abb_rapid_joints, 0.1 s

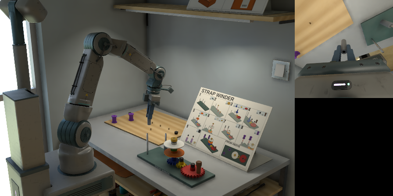R joints -22 21 -22 106 13 64 16, 496 53 149, -16 7 -99, -38 -93 -1, 16. Torso joints 486. Base. Camera -577 -1307 793, 59 75 -30, 79 -62 -1
MoveAbsJ [-22.1,21.0,-21.8,105.5,13.3,64.5,16.4], vmax, fine, tool0;
g_MoveTo 16.2;
Set_torso [485.8];
Set_base [0.0,0.0,0.0];

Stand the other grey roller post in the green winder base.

MoveAbsJ [-19.5,14.4,-24.0,112.2,9.9,64.6,12.8], vmax, fine, tool0;
g_MoveTo 11.5;
Set_base [0.1,0.0,0.0];
